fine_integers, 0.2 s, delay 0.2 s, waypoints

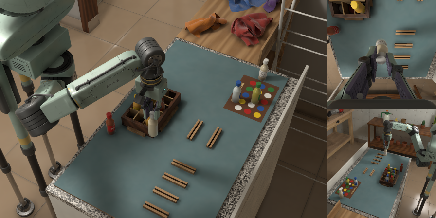R 622 -10 253, 1 0 -100, 100 0 1, 18. Base. Camera 1096 -781 1273, -33 58 -74, 87 49 0
62229,-1046,25315,22155,22141,36,1755,0,0,0

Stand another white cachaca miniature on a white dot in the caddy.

53553,4649,25310,22229,22191,14,0,-43,35,0
